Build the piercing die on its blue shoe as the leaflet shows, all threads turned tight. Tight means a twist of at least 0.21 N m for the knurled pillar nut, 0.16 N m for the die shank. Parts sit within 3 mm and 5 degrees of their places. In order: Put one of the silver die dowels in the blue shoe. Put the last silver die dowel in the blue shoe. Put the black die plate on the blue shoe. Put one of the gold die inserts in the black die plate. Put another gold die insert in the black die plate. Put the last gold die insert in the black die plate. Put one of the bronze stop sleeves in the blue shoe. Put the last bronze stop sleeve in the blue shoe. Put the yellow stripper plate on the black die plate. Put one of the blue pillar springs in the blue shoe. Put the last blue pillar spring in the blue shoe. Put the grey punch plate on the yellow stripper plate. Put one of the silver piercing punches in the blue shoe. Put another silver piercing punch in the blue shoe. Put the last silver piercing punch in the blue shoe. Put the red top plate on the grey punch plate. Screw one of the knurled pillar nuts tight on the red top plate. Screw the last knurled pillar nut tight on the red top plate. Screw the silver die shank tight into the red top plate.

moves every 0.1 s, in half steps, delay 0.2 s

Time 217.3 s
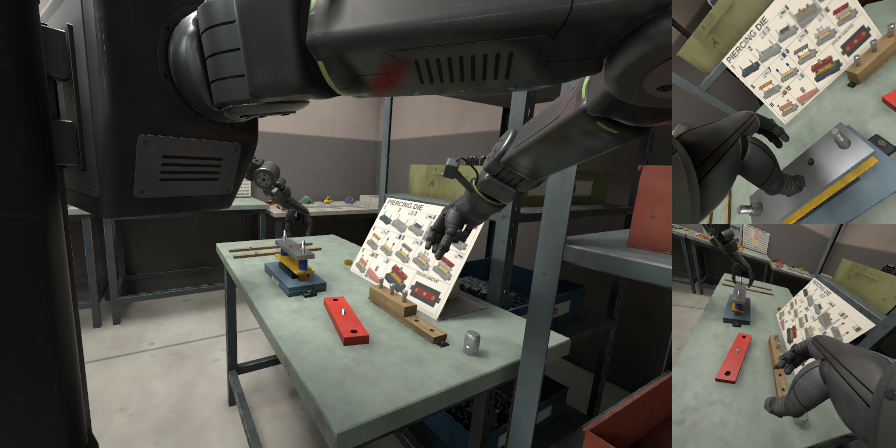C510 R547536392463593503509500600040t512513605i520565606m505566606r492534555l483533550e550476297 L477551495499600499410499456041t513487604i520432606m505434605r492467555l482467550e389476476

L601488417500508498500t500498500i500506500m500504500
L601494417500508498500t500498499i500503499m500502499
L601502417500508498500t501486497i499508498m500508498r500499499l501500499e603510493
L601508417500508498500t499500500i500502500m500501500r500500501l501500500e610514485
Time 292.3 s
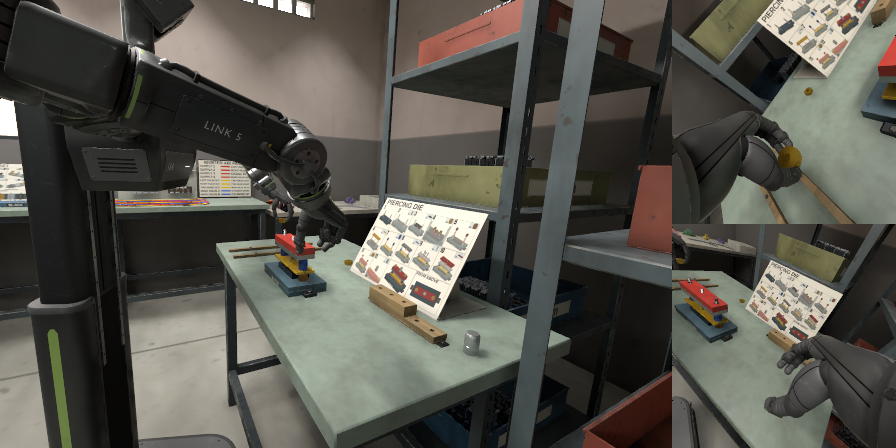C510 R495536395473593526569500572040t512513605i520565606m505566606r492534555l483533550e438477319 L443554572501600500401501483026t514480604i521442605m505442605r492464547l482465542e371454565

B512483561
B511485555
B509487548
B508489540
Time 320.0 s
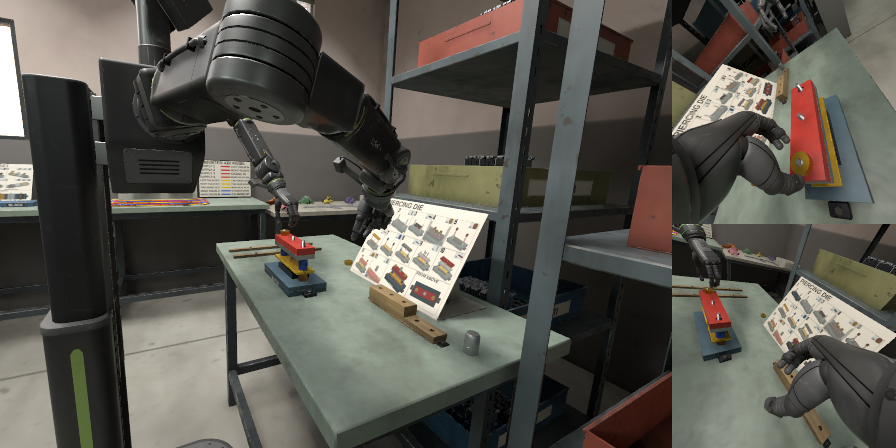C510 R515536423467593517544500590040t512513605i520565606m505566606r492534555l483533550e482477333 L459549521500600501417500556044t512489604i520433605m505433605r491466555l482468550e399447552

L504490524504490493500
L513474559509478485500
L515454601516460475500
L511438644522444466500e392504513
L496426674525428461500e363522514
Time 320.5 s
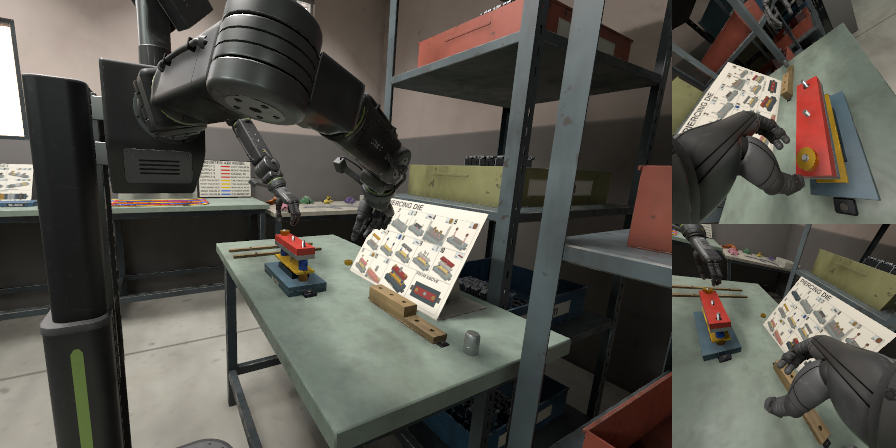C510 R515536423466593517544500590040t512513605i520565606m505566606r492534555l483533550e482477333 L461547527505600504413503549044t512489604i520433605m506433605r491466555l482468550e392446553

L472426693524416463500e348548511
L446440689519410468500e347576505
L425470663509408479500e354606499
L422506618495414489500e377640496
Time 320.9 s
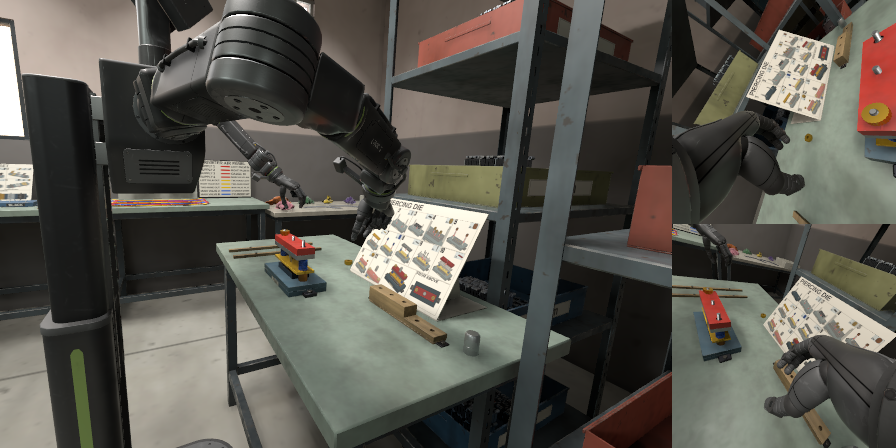C510 R514536423467593517544500590040t512513605i520565606m505566606r492534555l483533550e482477333 L461534557521595523402519511043t512489604i520433605m506433605r491466555l482468550e367452555

L438536565482428500500e418664494
Re504496501 L470556512471448509500e457678492
L505560464467470515500e500680492
L539554424463492517500e537668493
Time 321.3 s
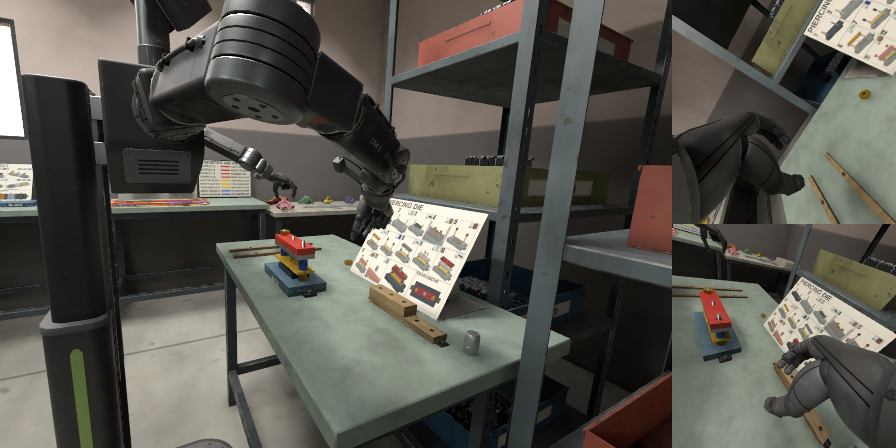C510 R514536423467593517544500590040t512513605i520565606m505566606r492534555l483533550e482477334 L449535577515595528410524464043t512489604i520433605m506433605r491466555l482468550e350477554

L560538403463510517500
L567518399468522514500
L563500414480524509500
L549490440489520507500
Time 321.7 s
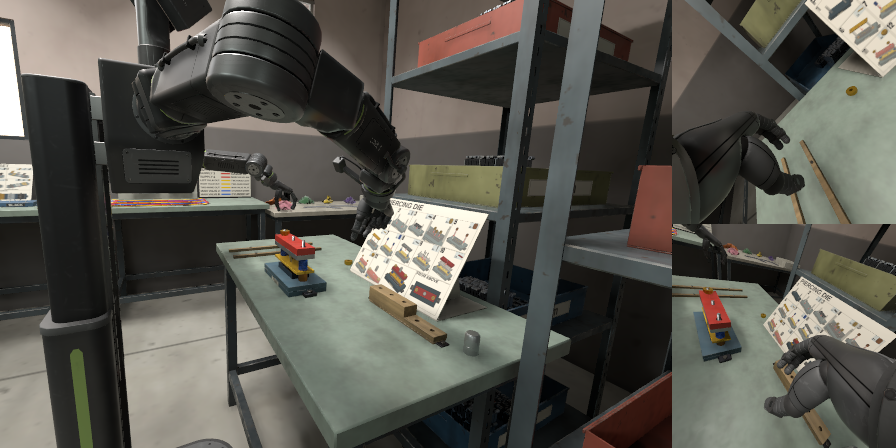C510 R514536423467593517544500590040t512513605i520565606m505566606r492534555l483533550e482477334 L455544564503600507410506456043t512489604i520433605m506433605r491466555l482468550e358502553

L529488468495512503500
hold
hold
hold
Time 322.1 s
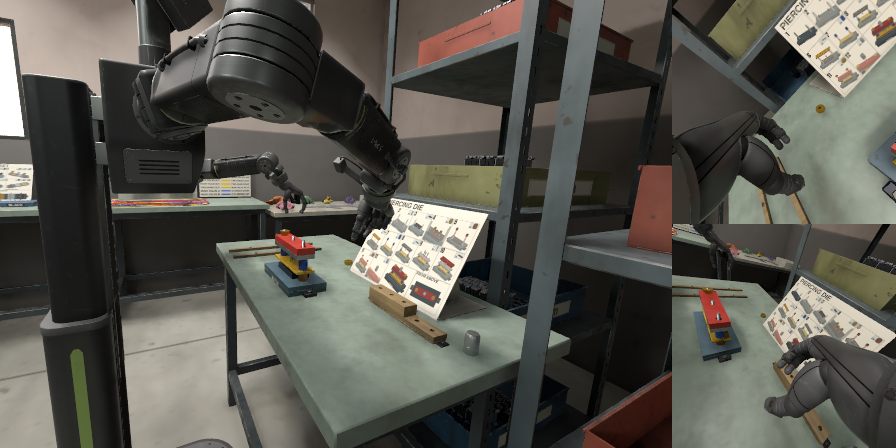C510 R515536423467593517544500590040t512513605i520565606m505566606r492534555l483533550e482477333 L463543554500600500406500466043t512489604i520433605m506433605r491466555l482468550e366508553

hold
hold
L514510499
L534522498500496500500
L559540496500494500500
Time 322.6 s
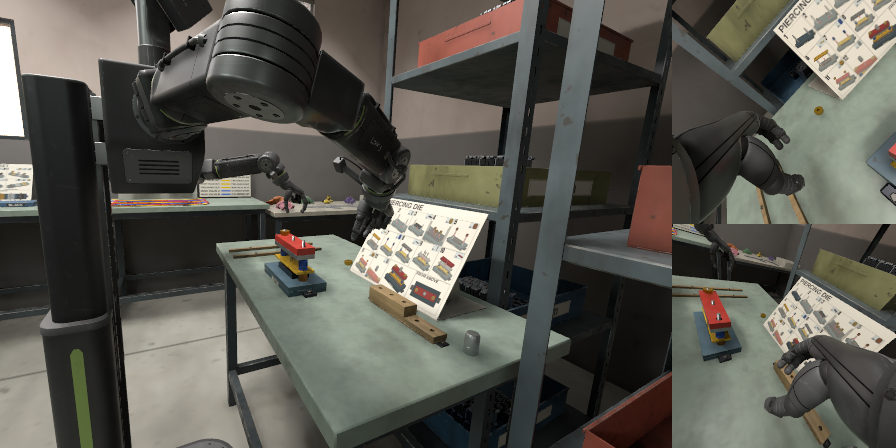C510 R514536423467593517544500590040t512513605i520565606m505566606r492534555l483533550e482477333 L464544554500600500406500466043t512489604i520433605m506433605r491466555l482468550e367509553

L577552495502492500500
L589560494502492500500
L596562495502490500500
L598564494501490498500
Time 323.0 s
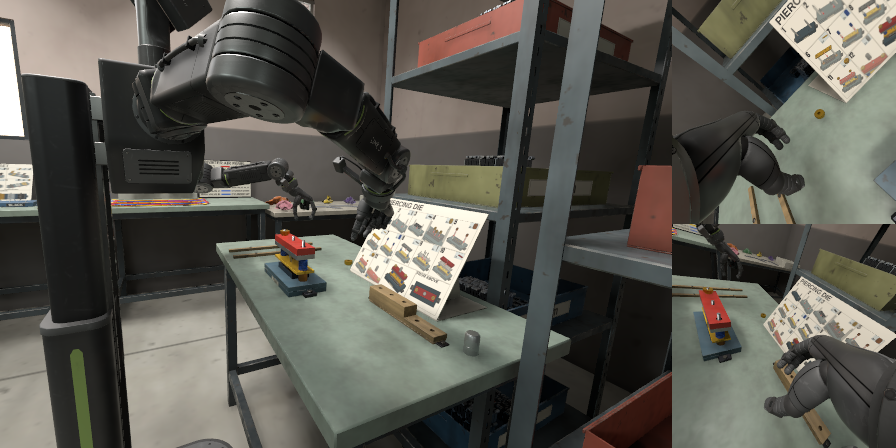C510 R515536423467593517544500590040t512513605i520565606m505566606r492534555l483533550e482477334 L476552553499600500407499463043t512489604i520433605m506433605r491466555l482468550e379518549

L598564494501490498500
L598564494501490498500
L598564494501490498500
L598566494501490498500
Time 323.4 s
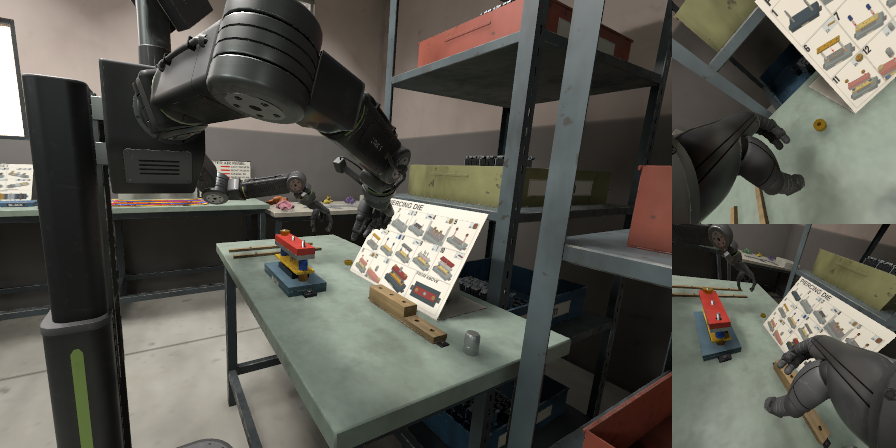C510 R515536423467593517544500590040t512513605i520565606m505566606r492534555l483533550e482477333 L493563553499600500410499457043t512489604i520433605m506433605r491466555l482468550e396525542

L596564495502490500500
L585560495502492500500
L573554494501494498500
L549548496501496498500
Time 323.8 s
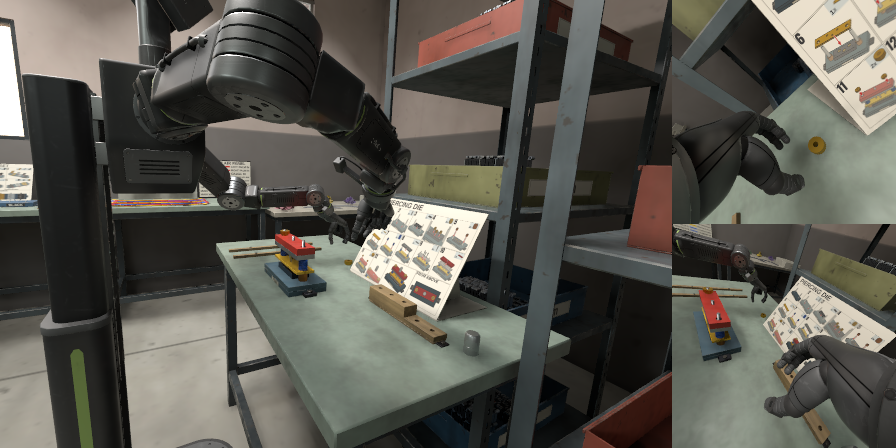C510 R515536423467593517544500590040t512513605i520565606m505566606r492534555l483533550e482477333 L509574551499600499412499452043t512489604i520433605m506433605r491466555l482468550e414527533

L524540498
L508526500
hold
hold
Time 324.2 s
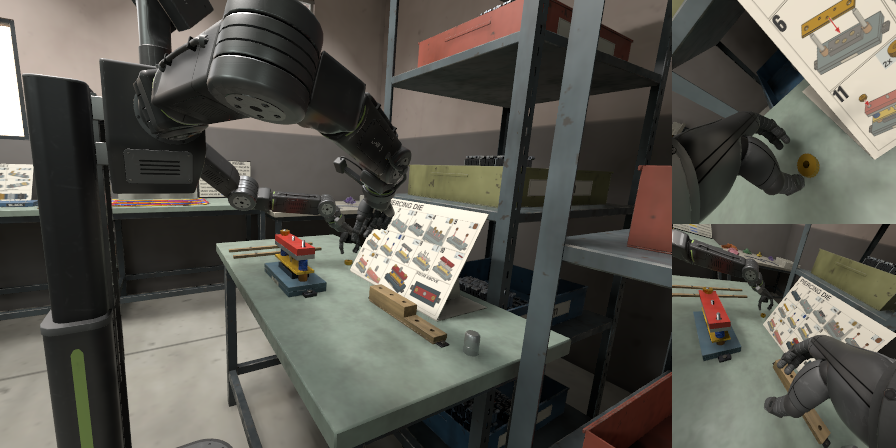C510 R515536423467593517544500590040t512513605i520565606m505566606r492534555l483533550e482477333 L516581551500600500413500451043t512489604i520433605m506433605r491466555l482468550e422526528

hold
hold
L495510497500498500500
L494520491
L494530491
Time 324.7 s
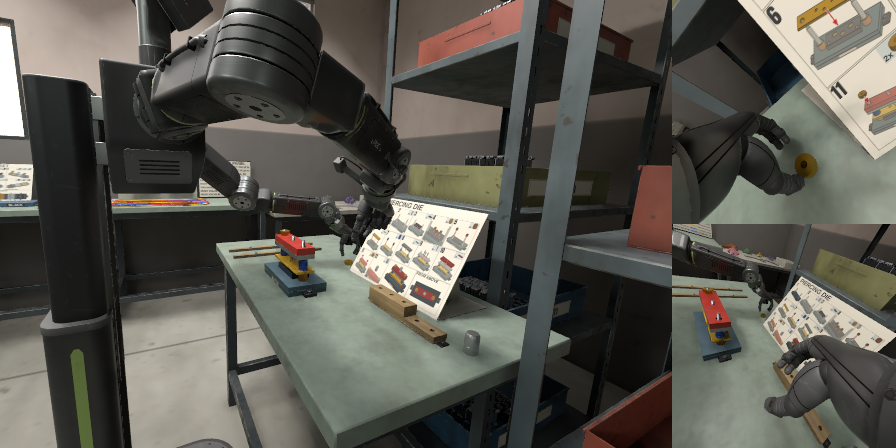C510 R515536423467593517544500590040t512513605i520565606m505566606r492534555l483533550e482477333 L516582551500600500413500451043t512489604i520433605m506433605r491466555l482468550e422526527

L494534493
L495532497
L497526497
hold
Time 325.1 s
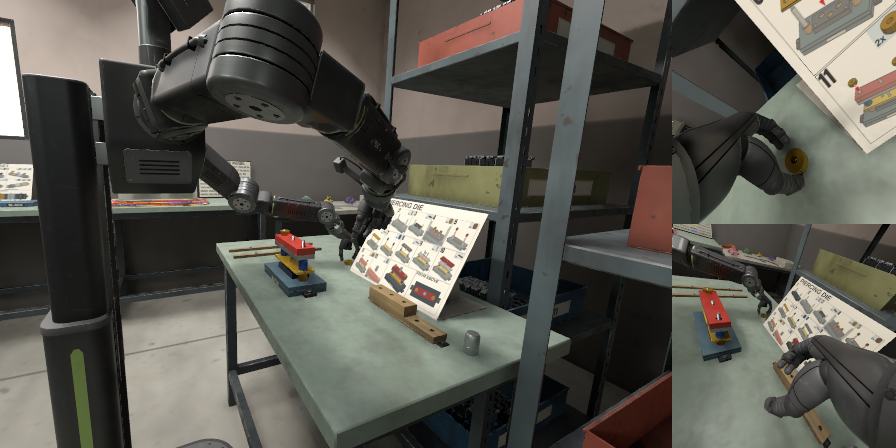C510 R515536423467593517544500590040t512513605i520565606m505566606r492534555l483533550e482477333 L516588549500600500413500450043t512489604i520433605m506433605r491466555l482468550e422528525

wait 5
L496498501
hold
hold
Lt500495500i500505500m500505500
hold
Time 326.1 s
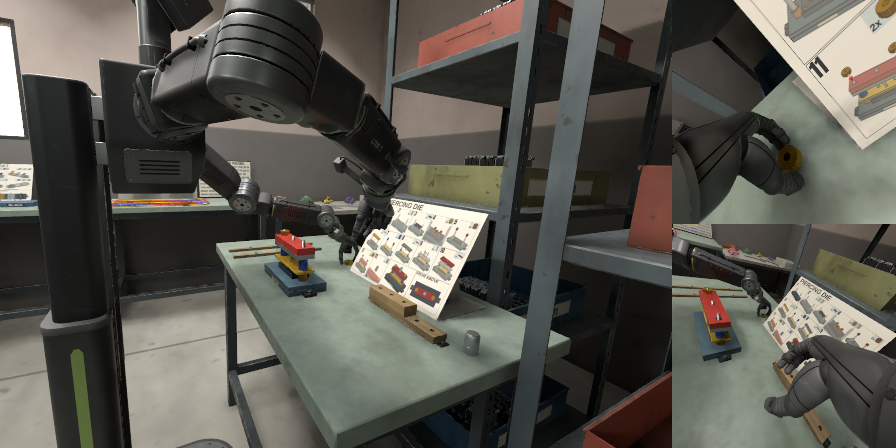C510 R515536423467593517544500590040t512513605i520565606m505566606r492534555l483533550e482477333 L516590549500600500413500450043t512489604i520433605m506433605r491466555l482468550e423528524

Lt500495500i500505500m500505500
Lt500496500i500505500m500505500
Lt500496500i500505500m500505500
Lt500496500i500505500m500505500
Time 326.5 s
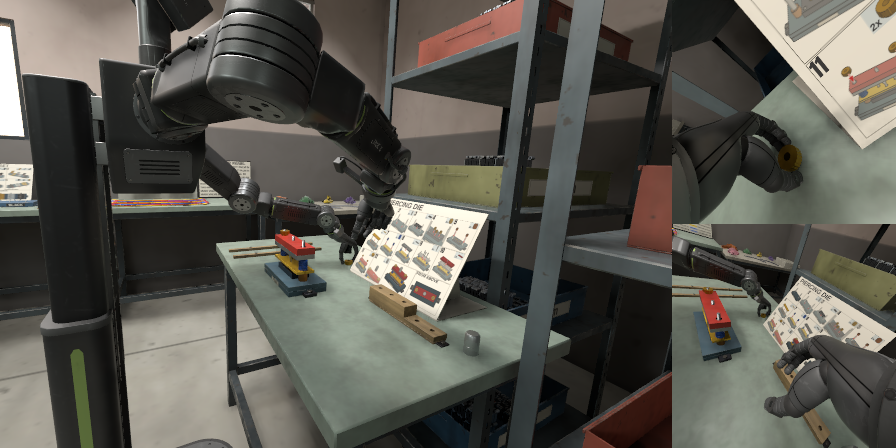C510 R515536423467593517544500590040t512513605i520565606m505566606r492534555l483533550e482477333 L516590549500600500413500450033t513484605i520438605m505439605r491466555l482468550e423528524

Lt500496500i500505500m500505500
Lt500498500i500501500m500501500
Lt501493499i500502499m500502499r500500499l500499499
Lt501488497i499504498m500503498r500500497l501500498
L496490501m500504498
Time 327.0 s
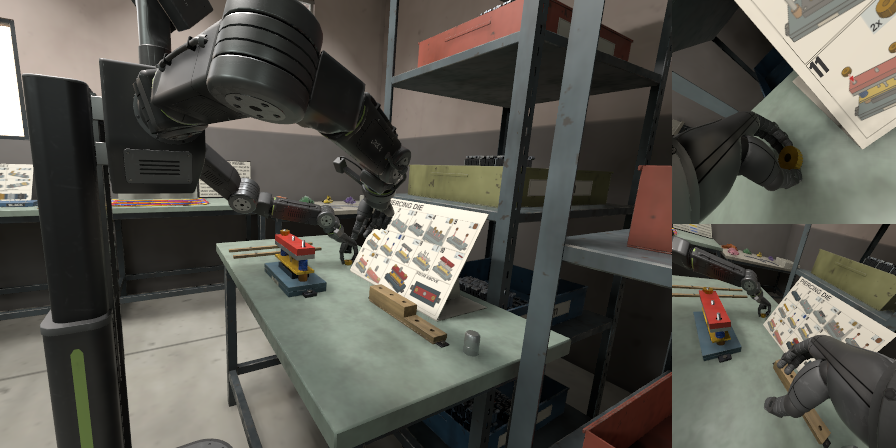C510 R515536423467593517544500590040t512513605i520565606m505566606r492534555l483533550e482477333 L516590549500600500413500450028t512482605i520442606m506443606r491466555l482468550e423528524

L496474501t501489497i499507499m500506498l501500498
L492454492500504498500r500500498l501500498
L483438473500512498500t500490498r500500498
L470430448500524500500r500500498l500500498
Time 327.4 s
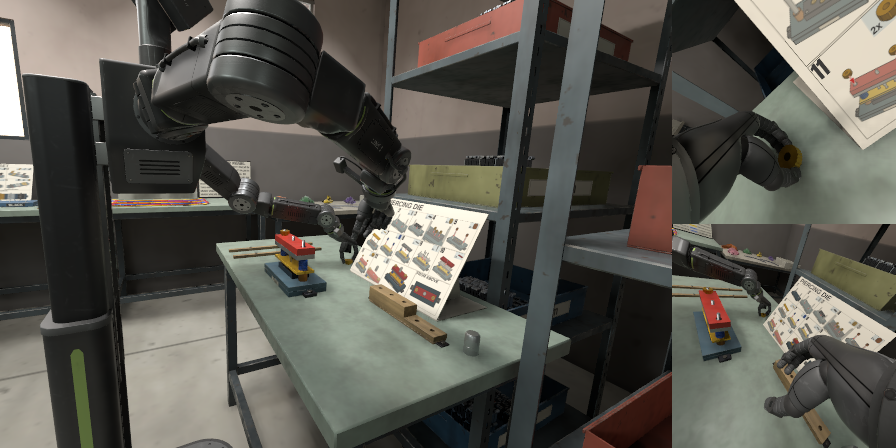C510 R515536423466593517544500590040t512513605i520565606m505566606r492534555l483533550e482477333 L515588549500600500413500450026t513480604i520442605m506442605r492466552l482467548e421528526

L454430423500536500500
L445436404498544500500r500500498l500500498e435508535
L441440395498548500500
L440442393499548502500
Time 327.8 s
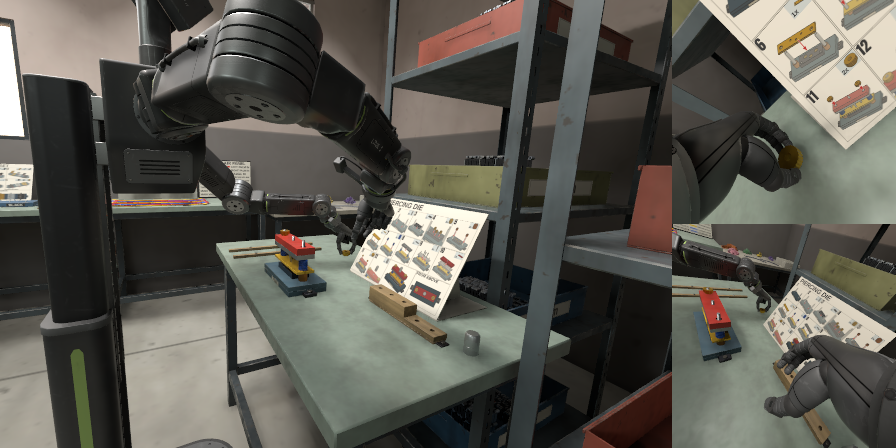C510 R515536423466593517544500590040t512513605i520565606m505566606r492534555l483533550e482477333 L511576540501600501407501463026t512481604i520443605m506443605r492466550l482467546e411530531

L438442394499548502500t501488498i499505499r500499498l500499499
L438440394499548502500
L438442394498550500500
L440440393498550500500
